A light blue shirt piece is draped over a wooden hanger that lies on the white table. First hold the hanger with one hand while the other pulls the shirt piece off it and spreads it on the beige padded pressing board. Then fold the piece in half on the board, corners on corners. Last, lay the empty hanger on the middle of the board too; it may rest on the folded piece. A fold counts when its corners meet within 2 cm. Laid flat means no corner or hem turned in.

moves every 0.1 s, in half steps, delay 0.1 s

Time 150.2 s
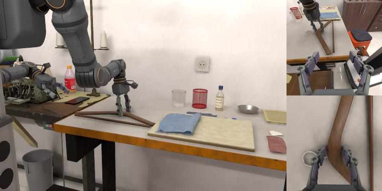C513 R476596560514598490443500418049e450538487 L397574562581547464460500408090e335542503

hold
hold
R500498498
R500488498
R500474498
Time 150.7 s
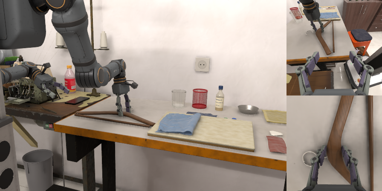C513 R476596560514598490443500418049e450538487 L397574562581547464460500409090e335542503

R499456496
R501446496
R507436494497500495500
R511432493496500491500
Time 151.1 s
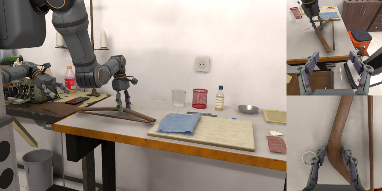C513 R477590560514598490443500418049e450539486 L397574562581547464460500409090e335542503

R513436493495500489500
R511448493496500491500
R507468494
hold
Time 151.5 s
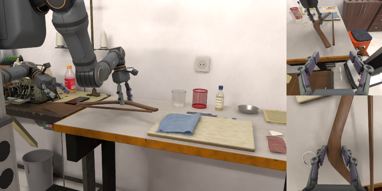C513 R479580559520597488443502418049e450538487 L397574562581547464460500409090e335542503

hold
hold
hold
R516496490
R536496479
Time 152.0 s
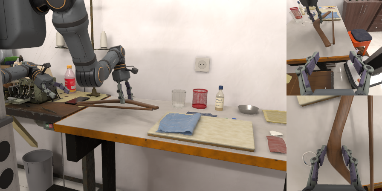C513 R479579559520597488443502418049e450538488 L397574562581547464460500409090e335542503

R571496462
R599498449
R622498437500498500500
R634498432
